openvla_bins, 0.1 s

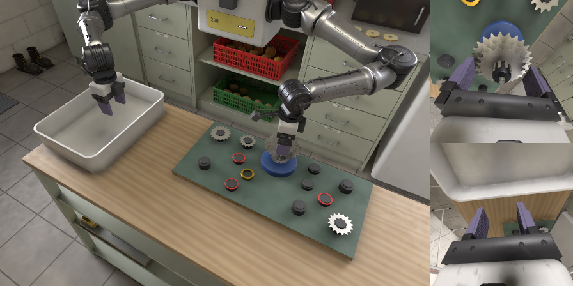R -331 -124 981, 0 69 72, 45 -64 62, 55. L 219 -9 951, 0 69 72, 26 -70 67, 94. Base. Camera 813, 0 -69 -72

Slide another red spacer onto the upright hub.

128 128 128 128 128 128 149 137 134 118 128 131 131 255 128 128 128
